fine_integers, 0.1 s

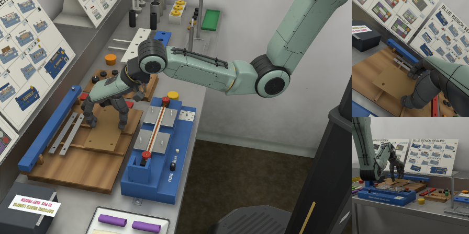R 382 504 107, 1 1 -100, 75 66 2, 63, tips 19 16 149, 31 96 150, 8 100 150, -14 52 67. Base. Camera -379 912 855, 57 -50 -65, -63 -77 4
38185,50428,10713,12913,28578,264,6312,1909,1601,14880,3068,9647,15002,829,9998,14996,-1382,5210,6693,0,0,0

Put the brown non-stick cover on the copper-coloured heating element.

35880,46488,11900,13050,28550,134,4864,2033,2969,14783,3067,8979,14996,823,9307,14906,-1380,5214,6685,-16,0,4
